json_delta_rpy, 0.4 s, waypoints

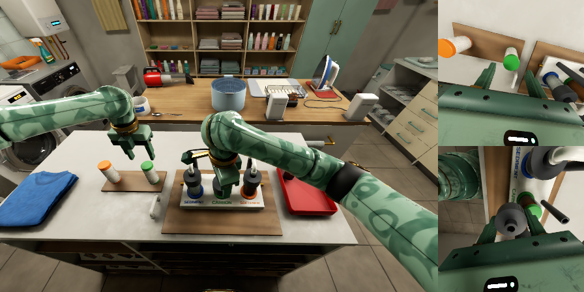R 384 -8 168, 1 -1 -100, 95 31 1, 56. L 500 273 163, 0 0 -100, -1 -100 0, 62. Base. Head 0 45. Camera 125 1 590, 71 0 -71, 1 -100 0

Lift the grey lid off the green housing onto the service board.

{"right": {"position": {"x": -56.3, "y": 0.1, "z": -70.9}, "rotation": {"roll": -0.1, "pitch": 0.5, "yaw": -14.1}, "grip": 0.42}, "left": {"position": {"x": -0.5, "y": -0.2, "z": 0.2}}, "base": {"forward": 0.1, "left": 0.0, "turn_left": 0.0}, "head": {"pan": -0.1, "tilt": 0.0}}
